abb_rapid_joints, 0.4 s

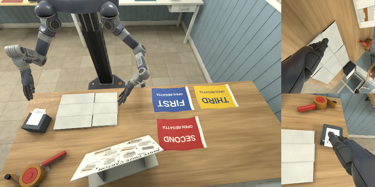R joints 44 49 -39 103 40 -108 47, 503 -245 1002, -9 39 -91, 90 -37 -25, 28, tips 55 104 74, 27 141 101, 4 153 102, -18 145 97, -40 122 87. L joints 68 48 -66 75 101 -74 83, 546 232 956, 23 -97 11, -37 2 93, 28, tips 55 -104 74, 26 -141 100, 4 -154 102, -17 -145 97, -40 -122 87. Torso joints 575. Base. Camera 1059 351 1745, -54 6 -84, 6 100 3
T_ROB_R: MoveAbsJ [44.1,49.2,-38.6,103.1,39.8,-107.8,46.9], vmax, fine, tool0;
T_ROB_R: g_MoveTo 27.8;
T_ROB_R: Set_thumb [55.1,104.0,74.1];
T_ROB_R: Set_index [26.6,140.5,100.7];
T_ROB_R: Set_middle [4.1,153.1,102.2];
T_ROB_R: Set_ring [-17.8,144.5,97.4];
T_ROB_R: Set_little [-39.8,121.8,86.8];
T_ROB_L: MoveAbsJ [68.0,47.7,-66.4,75.0,101.1,-73.5,82.8], vmax, fine, tool0;
T_ROB_L: g_MoveTo 28.5;
T_ROB_L: Set_thumb [55.3,-103.8,74.2];
T_ROB_L: Set_index [26.3,-140.9,100.3];
T_ROB_L: Set_middle [3.8,-153.6,102.1];
T_ROB_L: Set_ring [-17.5,-145.1,97.5];
T_ROB_L: Set_little [-39.8,-122.0,86.5];
Set_torso [575.3];
Set_base [0.0,0.0,0.0];

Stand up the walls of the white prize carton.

T_ROB_R: MoveAbsJ [39.0,49.1,-36.0,100.6,41.1,-109.4,62.3], vmax, fine, tool0;
T_ROB_R: g_MoveTo 28.1;
T_ROB_R: Set_thumb [55.7,104.3,74.1];
T_ROB_R: Set_index [26.3,143.3,97.1];
T_ROB_R: Set_middle [4.0,153.2,102.1];
T_ROB_R: Set_ring [-17.8,144.5,97.3];
T_ROB_R: Set_little [-40.3,123.8,83.9];
T_ROB_L: MoveAbsJ [67.8,47.3,-66.5,74.4,101.0,-73.4,82.1], vmax, fine, tool0;
T_ROB_L: g_MoveTo 28.7;
T_ROB_L: Set_index [27.2,-143.3,97.1];
T_ROB_L: Set_middle [3.8,-153.7,102.0];
T_ROB_L: Set_ring [-17.1,-144.2,98.1];
T_ROB_L: Set_little [-40.3,-123.8,83.9];
